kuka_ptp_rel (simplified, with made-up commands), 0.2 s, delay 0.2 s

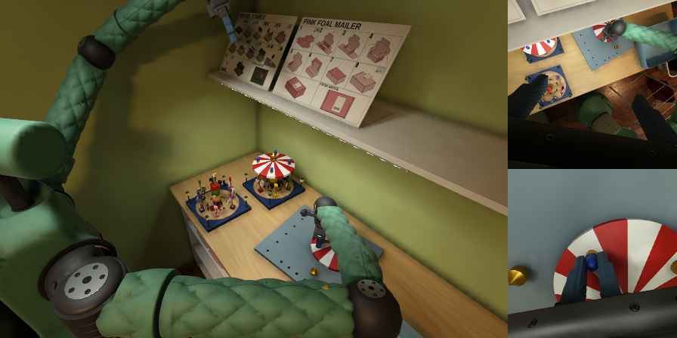R joints 90 56 -110 96 -92 70 -67, 794 -397 60, 0 1 -100, 96 29 0, 15. L joints 131 22 -87 74 127 -95 18, 738 -29 832, 12 -33 -94, -71 -69 15, 110. Torso joints 725. Base. Camera 88 -685 968, 60 55 -58, 66 -75 -4

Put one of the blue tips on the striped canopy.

R: PTP_REL {A1 0.05, A2 -0.01, A3 0.16, A4 -0.04, A5 0.09, A6 0.22, A7 -0.06}
R: GRIP(0.0)
L: PTP_REL {A1 -0.04, A2 -0.05, A3 -0.02, A4 -0.09, A5 -0.02, A6 -0.01, A7 -0.05}
